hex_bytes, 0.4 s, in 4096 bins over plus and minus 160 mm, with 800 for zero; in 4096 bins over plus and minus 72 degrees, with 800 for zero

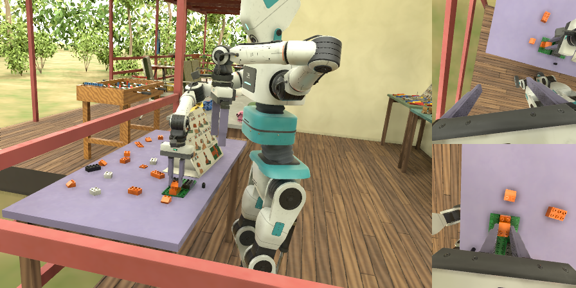R -129 570 1432, -1 100 1, -97 -1 23, 30. L 27 292 1164, 0 100 0, -17 0 99, 128. Base. Camera 618, 2 26 96, 100 -7 0

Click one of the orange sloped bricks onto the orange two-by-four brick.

8057FB87F800800800FF6800800800800800800000800800800
